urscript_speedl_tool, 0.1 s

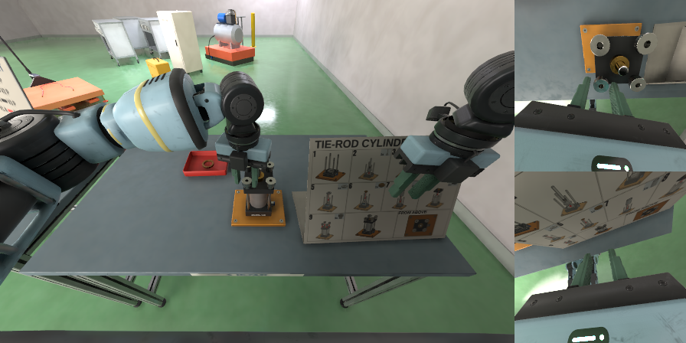R 311 283 224, -1 100 1, 100 1 -9, 30. L -28 328 296, 0 100 0, 97 0 -26, 36. Base. Head 0 45. Camera 503, 0 71 71, 100 0 0

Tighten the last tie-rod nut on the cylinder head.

speedl(in_tool([0.000, 0.000, 0.000, 0.00, 0.00, 0.00]), a=5) # right
rq_move(185) # right
speedl(in_tool([0.001, -0.010, -0.065, 0.00, 0.00, 0.00]), a=5) # left
rq_move(173) # left
set_base([0.000, 0.000, 0.00])
set_head([0.00, 0.00])
